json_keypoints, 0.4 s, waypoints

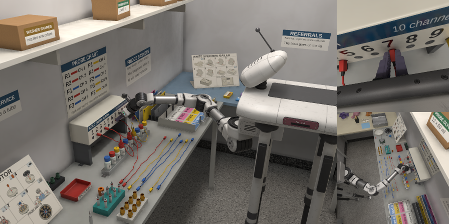R 986 -72 1029, 72 -1 -69, -1 -100 0, 12. Base. Camera 18 1495 1934, 34 -84 -43, -93 -38 0
{"arm": {"points": [899.2, -71.2, 1112.1, 985.9, -56.2, 1029.0, 985.7, -87.8, 1029.1]}, "base": [0.0, 0.0, 0.000]}

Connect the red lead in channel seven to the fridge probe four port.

{"arm": {"points": [895.6, -71.6, 1115.0, 982.9, -51.4, 1032.4, 982.6, -93.3, 1032.5]}, "base": [0.2, 0.0, 0.000]}
